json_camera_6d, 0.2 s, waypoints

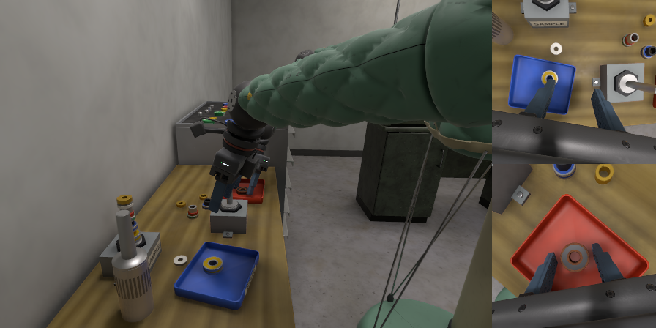R -10 79 936, -29 96 2, -73 -24 64, 54. L -52 72 601, -31 85 42, 31 -33 89, 56. Camera 414, 1 -94 -34
{"right": {"position": [-0.010, 0.079, 0.936], "rotation": [-0.618, -0.169, -0.768, -0.730, -0.239, 0.640], "gripper": 0.054}, "left": {"position": [-0.052, 0.072, 0.601], "rotation": [-0.900, -0.406, 0.162, 0.310, -0.332, 0.891], "gripper": 0.056}}

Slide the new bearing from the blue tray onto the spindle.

{"right": {"position": [-0.010, 0.079, 0.936], "rotation": [-0.616, -0.169, -0.769, -0.731, -0.240, 0.639], "gripper": 0.054}, "left": {"position": [-0.059, 0.123, 0.596], "rotation": [-0.934, -0.280, 0.221, 0.309, -0.328, 0.892], "gripper": 0.053}}
